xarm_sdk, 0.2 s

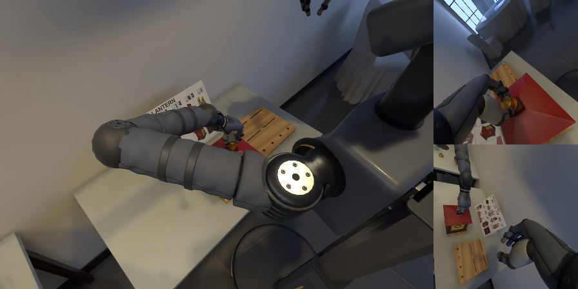R 481 -252 1459, 0 0 -100, 57 82 0, 20, tips 15 30 124, 21 64 126, 4 65 125, -12 65 121, -27 67 109. L 407 95 1090, 0 1 -100, -10 100 1, 22, tips 15 -28 124, 23 -65 125, 5 -64 125, -10 -42 56, -21 -42 51. Base. Camera -34 435 1795, 52 -32 -79, -53 -85 0
right.set_servo_cartesian([481.0, -252.2, 1458.6, 180.0, -0.1, 145.1])
right.set_gripper_position(175)
right.move_thumb(15.4, 29.5, 124.4)
right.move_index(21.3, 64.0, 125.5)
right.move_middle(3.6, 64.5, 125.3)
right.move_ring(-12.3, 64.6, 121.3)
right.move_little(-27.0, 66.8, 108.9)
left.set_servo_cartesian([406.9, 95.4, 1089.7, 179.6, 0.1, -174.5])
left.set_gripper_position(192)
left.move_thumb(15.4, -27.7, 124.0)
left.move_index(23.1, -64.8, 125.1)
left.move_middle(5.2, -63.9, 125.0)
left.move_ring(-9.8, -42.0, 56.3)
left.move_little(-21.5, -41.5, 51.0)
base.move(0.0, 0.0, 0.0)

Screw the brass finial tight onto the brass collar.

right.set_servo_cartesian([481.2, -250.8, 1458.9, 180.0, 0.0, 145.2])
right.set_gripper_position(174)
right.move_thumb(15.4, 29.6, 124.4)
right.move_index(21.3, 64.1, 125.5)
right.move_ring(-12.2, 64.7, 121.3)
left.set_servo_cartesian([406.3, 96.1, 1089.6, 179.7, 0.0, -191.6])
left.set_gripper_position(60)
left.move_thumb(17.5, -56.8, 112.9)
left.move_index(21.8, -50.1, 120.3)
left.move_middle(5.2, -49.5, 118.9)
left.move_ring(-10.0, -42.2, 56.2)
left.move_little(-21.1, -41.5, 50.9)
